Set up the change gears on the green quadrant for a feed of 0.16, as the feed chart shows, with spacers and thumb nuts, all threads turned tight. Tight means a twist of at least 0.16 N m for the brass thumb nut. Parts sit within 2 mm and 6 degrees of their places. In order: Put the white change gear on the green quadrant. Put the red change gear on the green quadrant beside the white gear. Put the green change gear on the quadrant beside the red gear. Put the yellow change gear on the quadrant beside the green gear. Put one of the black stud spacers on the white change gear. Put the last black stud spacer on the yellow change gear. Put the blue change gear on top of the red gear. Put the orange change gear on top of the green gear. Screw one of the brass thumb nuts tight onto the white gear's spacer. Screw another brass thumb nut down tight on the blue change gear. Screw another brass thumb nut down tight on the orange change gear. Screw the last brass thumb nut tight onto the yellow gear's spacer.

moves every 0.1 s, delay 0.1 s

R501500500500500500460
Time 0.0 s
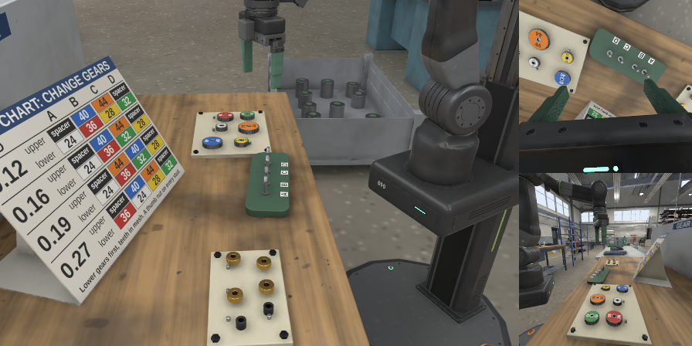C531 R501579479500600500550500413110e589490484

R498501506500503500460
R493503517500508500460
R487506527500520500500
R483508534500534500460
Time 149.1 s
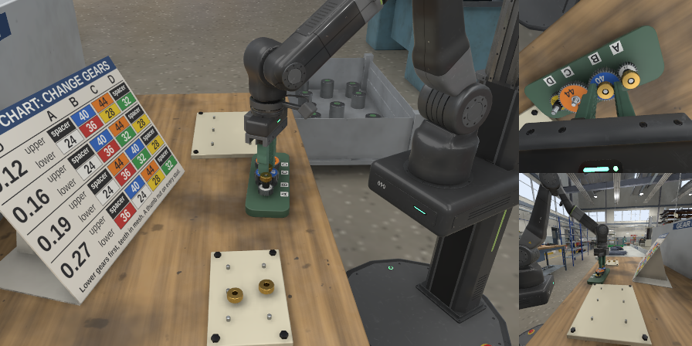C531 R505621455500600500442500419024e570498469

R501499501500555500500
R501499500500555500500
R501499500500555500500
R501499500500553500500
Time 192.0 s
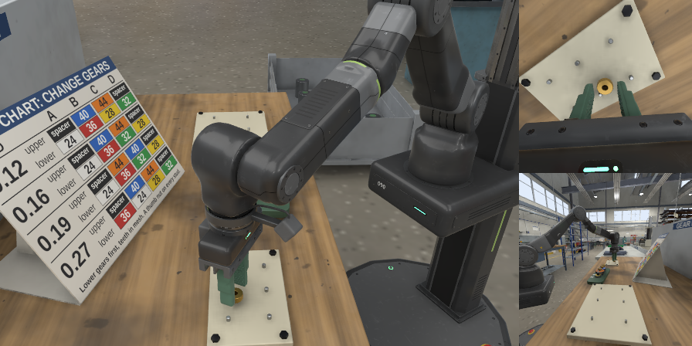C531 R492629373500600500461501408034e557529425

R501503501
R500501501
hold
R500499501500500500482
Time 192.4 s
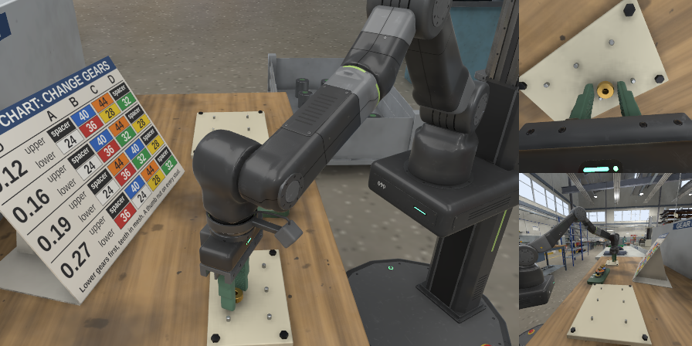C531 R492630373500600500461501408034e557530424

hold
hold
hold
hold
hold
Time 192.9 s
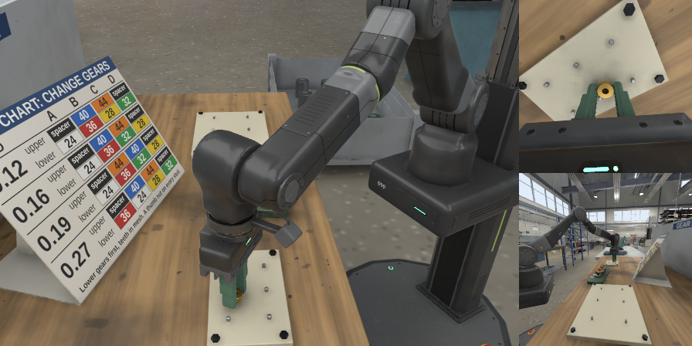C531 R492630373500600501461501408024e557530424

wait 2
R501488501
R501477503499498500500
R502468515499489500500
R504465528500478500500
R505471538500466500500
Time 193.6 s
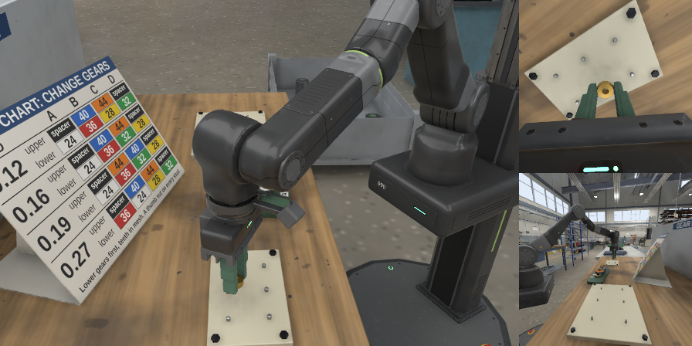C531 R492620377500600500472500404024e560522431

R506483543501456500500
R506492546501451500500
R506495546500450500500
R506497547500450500500
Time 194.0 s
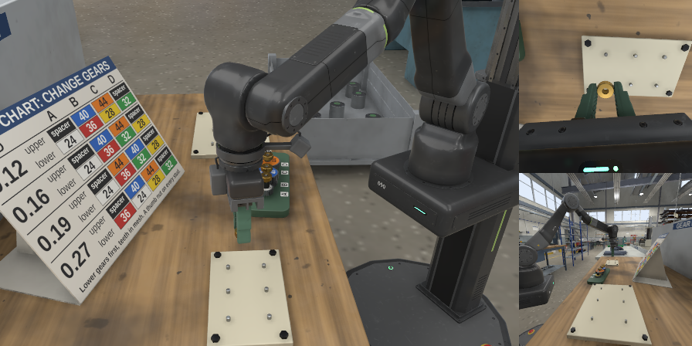C531 R495613395500600500538500408024e564511443

R507499547501449500500
R507499547501449500500
R506499546500450500500
R506499546500450500500
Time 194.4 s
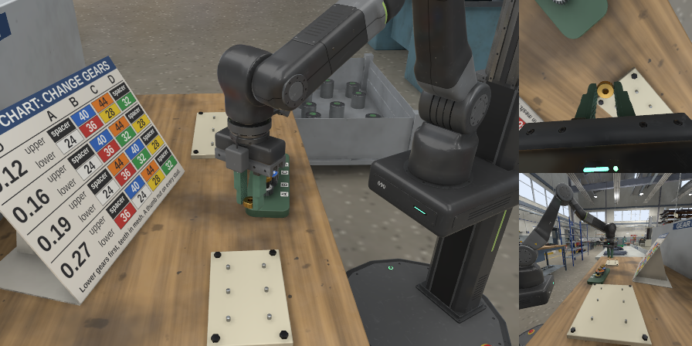C531 R498613416500600500592500460024e567504454

R507499547501450500500
R507499547501450500500
R507499546500450500500
R506499546500449500500
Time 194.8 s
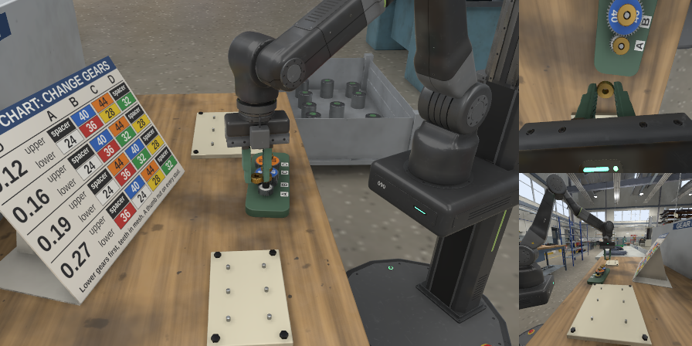C531 R500613436500600500594500535024e571499464

R506499546500449500500
R507499546500450500500
R507500547501451501500
R507500549501453501500
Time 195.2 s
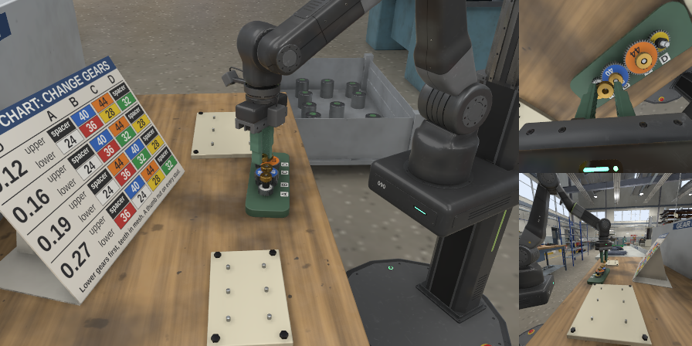C531 R503613456500600499544500590024e574496473

R507501548500459500500
R506503540500475500500
R505505528501490500500
R503503514501497500500
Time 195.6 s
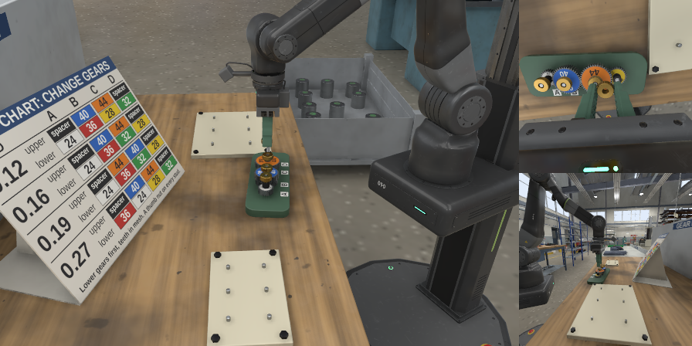C531 R506614475500600499496501600024e575495480

R501501504
hold
R501499500
hold
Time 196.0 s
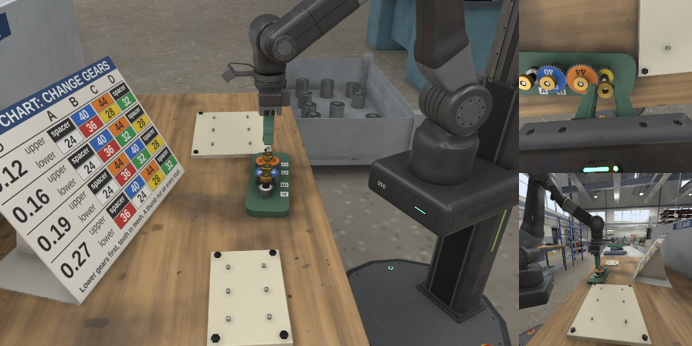C531 R506615478500600500495500600024e575495480

hold
R501500499
hold
R501499499
hold
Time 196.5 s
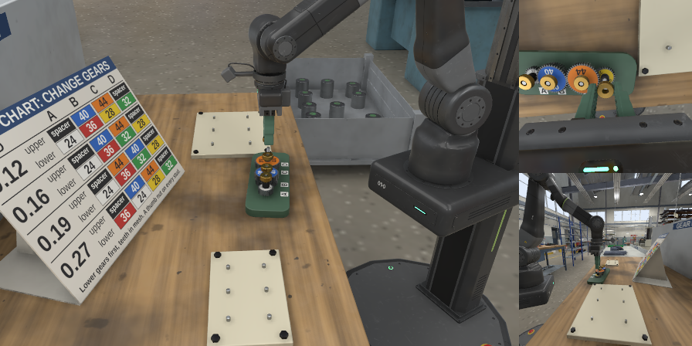C531 R506615477500600500495500600024e575495480

hold
hold
R501502500
R502504500
R501506500
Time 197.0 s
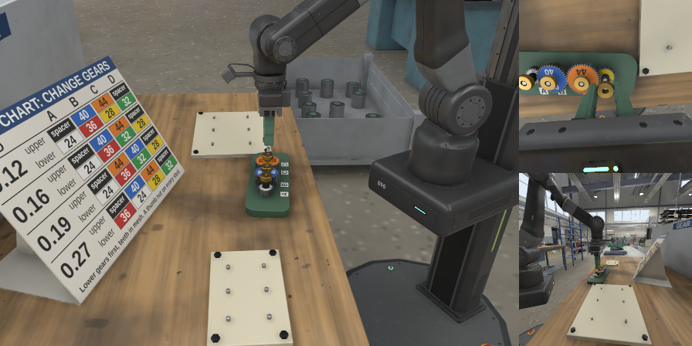C531 R506616477500600500495500600024e575495480

R501508500
R501508500
R501506500
R501504500
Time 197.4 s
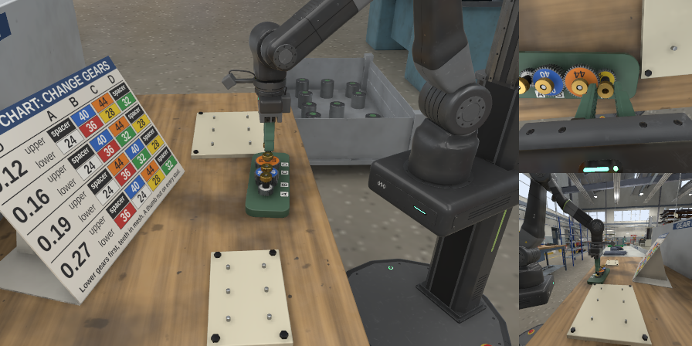C531 R506619477500600500495500600024e572496479

R501502500
hold
hold
R501501500500525500500
R501501500500549500500
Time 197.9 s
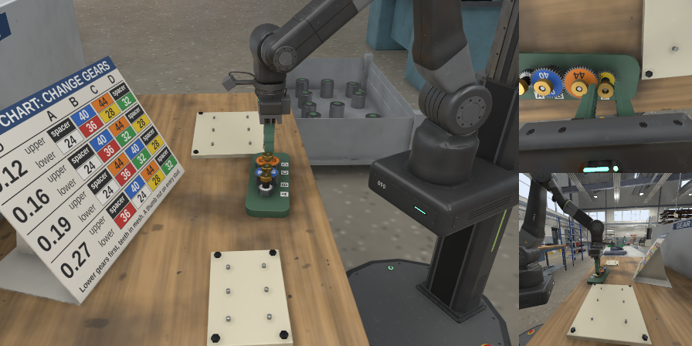C531 R506619477500600500510500600024e572496479

R501501500500558500500
R501501500500559500500
R501501500500559500500
R501501500500559500500
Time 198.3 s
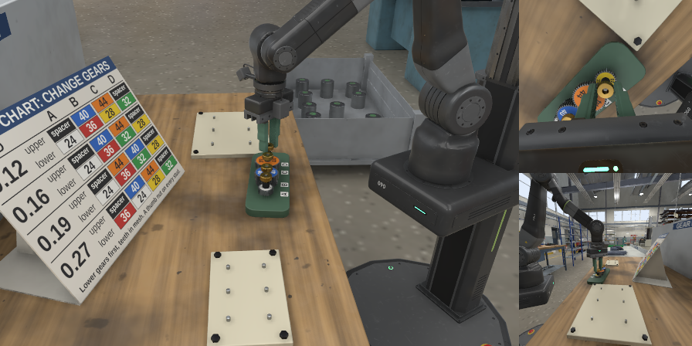C531 R506619477500600500583500556024e572496479

R501501500500559500500
R501501500500559500500
R501501500500559500500
R501501500500559500500
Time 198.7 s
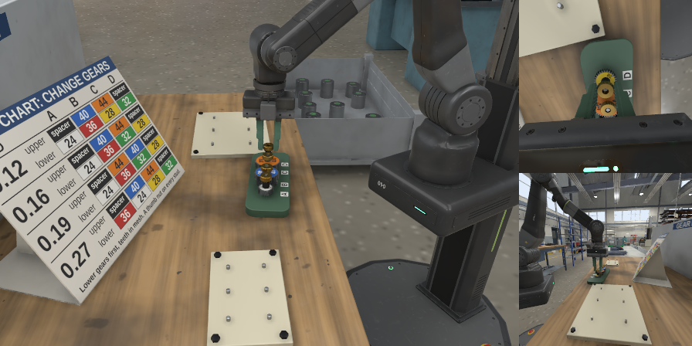C531 R506619477500600500596500471024e572496479

R501501500500559500500
R501501500500559500500
R501501500500559500500
R501501500500559500500
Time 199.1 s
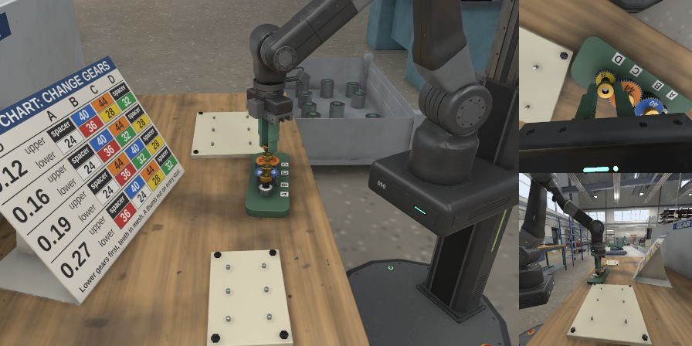C531 R506619477500600500538500408024e572496479

R501501500500559500500
R501501500500559500500
R501501500500559500500
R501501500500559500500
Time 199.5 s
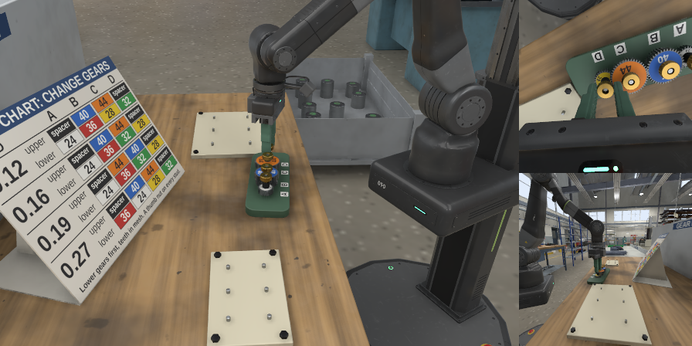C531 R506620477500600500452500412024e572496479

R501501500500559500500
R501501500500559500500
R501501500500559500500
R501501500500559500500
